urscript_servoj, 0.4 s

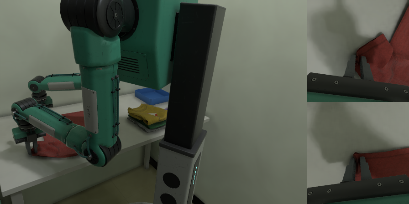R joints 38 -12 -22 42 -2 -77 48, 683 -22 15, 11 -6 -99, -38 -92 2, 12. L joints -1 -6 -1 99 -3 -93 -22, 473 189 15, 8 -5 -100, -39 -92 2, 12. Torso joints 809. Base. Camera -286 667 603, 38 -84 -38, -89 -44 9
servoj([0.6649, -0.2170, -0.3853, 0.7380, -0.0330, -1.3506, 0.8329]) # right
rq_move(227) # right
servoj([-0.0122, -0.1097, -0.0255, 1.7192, -0.0579, -1.6275, -0.3826]) # left
rq_move(226) # left
set_torso([0.809])
set_base([0.000, 0.000, 0.0000])

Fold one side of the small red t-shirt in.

servoj([0.6461, -0.2044, -0.3842, 0.7649, -0.0318, -1.3566, 0.8255]) # right
rq_move(240) # right
servoj([-0.0205, -0.1178, -0.0362, 1.7189, -0.0668, -1.6208, -0.3736]) # left
rq_move(240) # left
set_base([0.000, 0.000, 0.0006])
